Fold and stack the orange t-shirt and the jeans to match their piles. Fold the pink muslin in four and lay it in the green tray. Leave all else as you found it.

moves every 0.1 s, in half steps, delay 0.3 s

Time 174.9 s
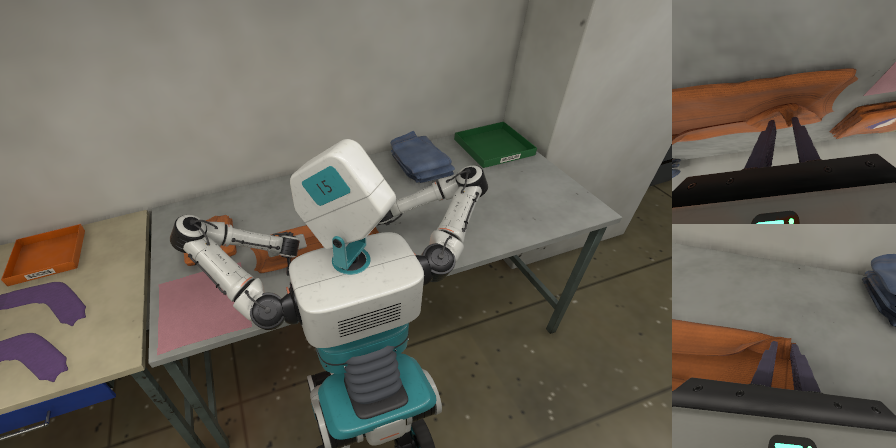C542 R508775569476564573595500531025e594702518 L432770527476566571405500468030e387688459

hold
R502500499497500499500 L500500500497500499500
R504502492493500498500 L500496500493500498500
R506502485486500496500 L499488498489500498500
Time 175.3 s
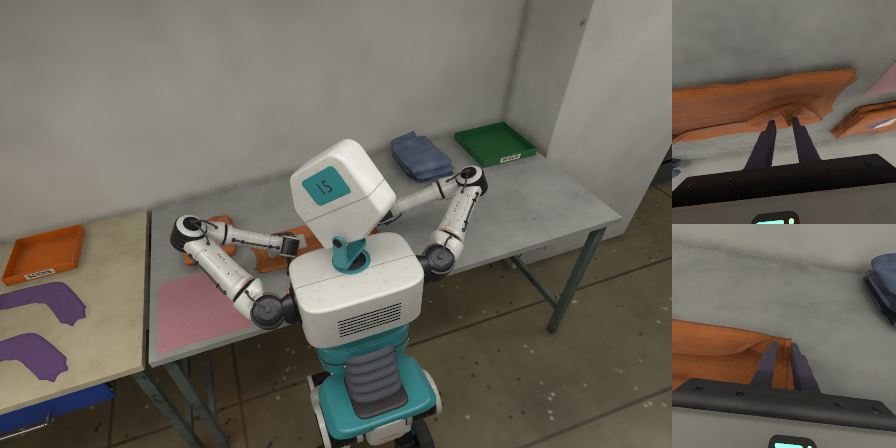C542 R508775569476564573595500531025e594702518 L432770527476566571405500468030e387688459

R507500477478500493500 L499482498481500494500
R509498470473500490500 L501480497476500491500
R512496466471500491500 L501480497476500491500
R514492466471500491505 L501482497474500492494
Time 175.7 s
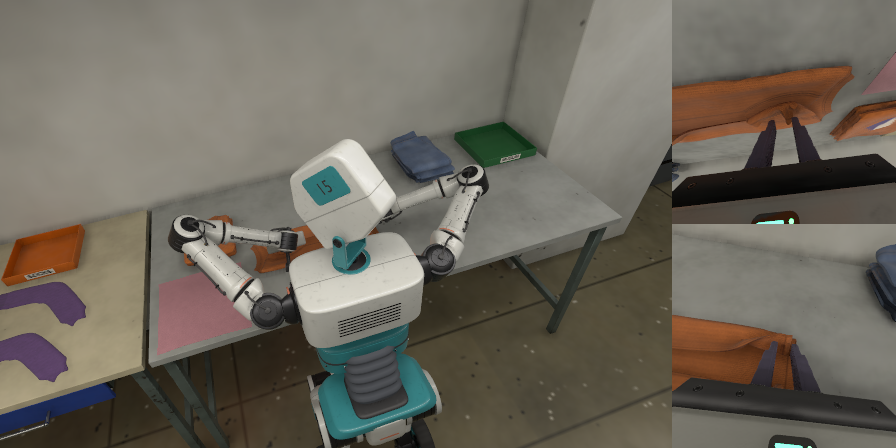C542 R509775566478572566595500531025e594700517 L432768527478573564405499468030e386686455

R514488466469500490500 L499484503471500491500e504486492
R514484466469500490509 L498486505471500491489
R517480464471500491500 L497488510471500491500
R521476463471500491504 L496488512471500491494
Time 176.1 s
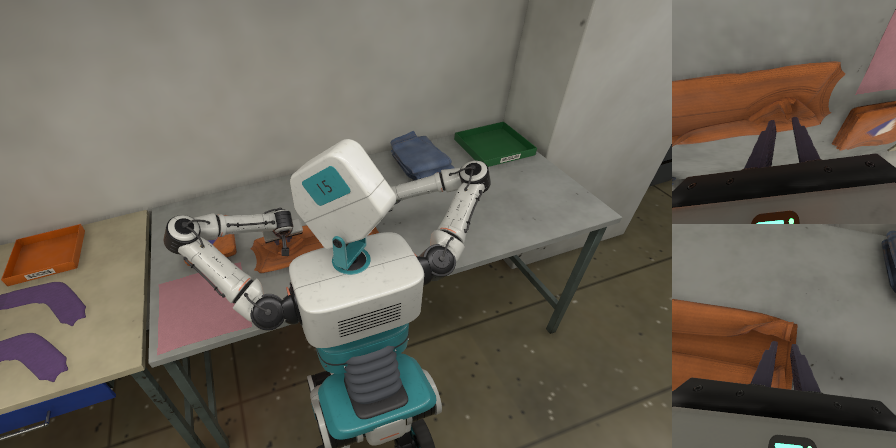C542 R512774559483584551595500531025e595696515 L432765526482584551405499468030e385683453

R522468465470500491500 L491488518471500491500
R521466468471500491500e496480493 L492490520471500491500
R518472473478500491500 L493494517478500493500
R514480480483500493500 L495496510485500494500
